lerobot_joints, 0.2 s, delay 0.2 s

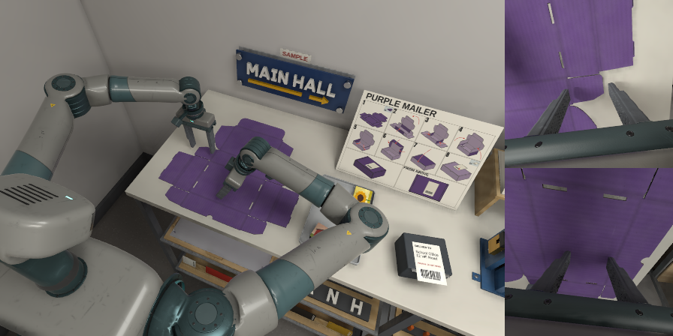R joints 78 41 -80 117 87 -72 -11, 538 -69 29, 3 42 -91, -100 8 1, 70. L joints 98 22 -104 84 100 -78 56, 675 81 35, 0 -5 -100, 7 100 -5, 75. Torso joints 645. Base. Camera -5 -351 924, 58 20 -79, 33 -94 1
{"right_j1.pos": 77.8, "right_j2.pos": 40.6, "right_j3.pos": -79.6, "right_j4.pos": 117.2, "right_j5.pos": 87.4, "right_j6.pos": -71.6, "right_j7.pos": -10.7, "right_grip.pos": 55, "left_j1.pos": 97.8, "left_j2.pos": 21.6, "left_j3.pos": -103.6, "left_j4.pos": 83.6, "left_j5.pos": 100.0, "left_j6.pos": -77.6, "left_j7.pos": 55.8, "left_grip.pos": 59, "t1.pos": 645.2, "forward.pos": 0.0, "left.pos": 0.0, "turn_left.pos": 0.0}

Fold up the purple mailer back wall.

{"right_j1.pos": 76.0, "right_j2.pos": 40.5, "right_j3.pos": -80.4, "right_j4.pos": 116.6, "right_j5.pos": 85.6, "right_j6.pos": -70.5, "right_j7.pos": -11.4, "right_grip.pos": 55, "left_j1.pos": 97.1, "left_j2.pos": 21.5, "left_j3.pos": -103.8, "left_j4.pos": 83.4, "left_j5.pos": 99.4, "left_j6.pos": -77.0, "left_j7.pos": 55.9, "left_grip.pos": 59, "t1.pos": 645.0, "forward.pos": 0.0, "left.pos": 0.0, "turn_left.pos": 0.0}
